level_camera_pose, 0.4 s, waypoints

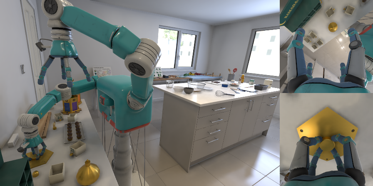R -547 559 645, 1 100 1, -78 0 63, 36, tips 0 -24 123, 26 0 124, 0 26 124, -23 0 124. L -246 94 471, 0 100 0, -55 0 83, 126, tips 0 73 123, 73 0 123, 0 -73 123, -73 0 123. Base. Camera 577, 1 27 96, 100 -4 0
R363640411501600501422500563036t500500500i500500500m500500500r500500500 L438523368500600500445500583126t500500500i500500500m500500500r500500500 B500500500

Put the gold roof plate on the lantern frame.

R363638412501600500423501564019t500519492i475500488m500475488r522500488
